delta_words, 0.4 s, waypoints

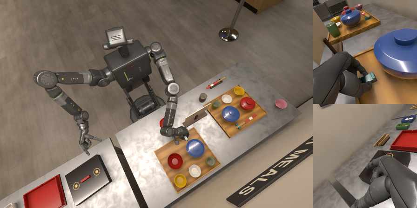R -511 965 140, 70 50 -51, -59 1 -81, 67, tips 15 -9 124, 15 102 125, 6 44 74, -10 40 66, -22 40 59. L 117 1181 232, 23 94 -26, -86 8 -50, 5, tips 16 -33 124, 15 -61 126, 7 -45 62, -10 -43 56, -22 -42 51. Base. Camera 1215, -9 91 41, 100 10 0

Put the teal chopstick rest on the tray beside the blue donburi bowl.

R right 0t500500500i500500500m500500499r500500500l500500500 L up 5 tipaway 0 close 5t501489497i502512496m500500501r500500500l501501501 B500500500
